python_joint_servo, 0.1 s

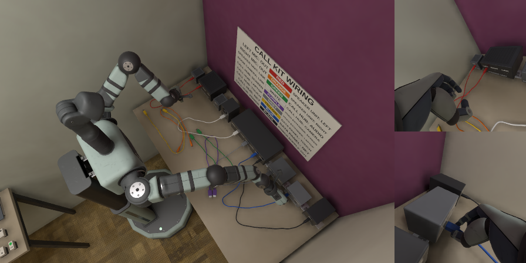R joints 90 22 4 48 33 -4 70, 615 -531 51, 46 -6 -88, -13 -99 0, 2, tips 11 29 103, 13 50 105, 5 38 52, -9 36 47. L joints 130 4 39 116 69 -2 80, 480 188 205, 20 -7 -98, -34 -94 0, 10, tips 14 -23 91, 15 -55 92, 6 -37 62, -9 -34 55. Torso joints 807. Base. Camera 211 -556 1411, 17 39 -91, 82 -56 -9
right.servo_j([1.577, 0.380, 0.078, 0.832, 0.577, -0.077, 1.215])
right.gripper.move(0.002)
right.move_thumb(0.011, 0.029, 0.103)
right.move_index(0.013, 0.050, 0.105)
right.move_middle(0.005, 0.038, 0.052)
right.move_ring(-0.009, 0.036, 0.047)
left.servo_j([2.276, 0.077, 0.685, 2.023, 1.201, -0.033, 1.393])
left.gripper.move(0.010)
left.move_thumb(0.014, -0.023, 0.091)
left.move_index(0.015, -0.055, 0.092)
left.move_middle(0.006, -0.037, 0.062)
left.move_ring(-0.009, -0.034, 0.055)
torso.move(0.807)
base.move(0.000, 0.000, 0.000)

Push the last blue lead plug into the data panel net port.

right.servo_j([1.534, 0.359, 0.079, 0.739, 0.572, -0.125, 1.209])
right.gripper.move(0.000)
right.move_thumb(0.018, 0.059, 0.088)
right.move_index(0.020, 0.020, 0.087)
left.servo_j([2.271, 0.076, 0.682, 2.012, 1.198, -0.034, 1.385])
left.move_middle(0.006, -0.037, 0.061)
